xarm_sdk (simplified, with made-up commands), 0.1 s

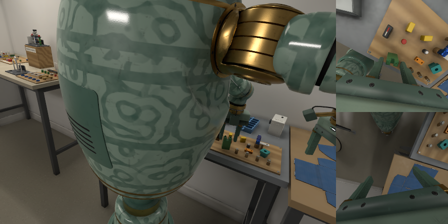R 325 -379 1017, -1 0 -100, 70 71 0, 110. L 382 -73 926, -1 1 -100, 56 -83 -1, 46. Base. Camera -289 -363 1332, 66 63 -42, 71 -70 7
right.set_servo_cartesian([324.6, -378.6, 1016.9, -179.7, -0.1, 135.5])
right.set_gripper_position(850)
left.set_servo_cartesian([382.4, -72.9, 925.9, -179.6, 0.1, 34.3])
left.set_gripper_position(354)
base.move(0.0, 0.0, 0.0)

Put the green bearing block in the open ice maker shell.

right.set_servo_cartesian([324.4, -378.4, 1017.0, -179.7, -0.1, 135.5])
left.set_servo_cartesian([382.8, -72.1, 921.5, -179.6, 0.0, 34.4])
base.move(0.2, 0.2, 0.0)
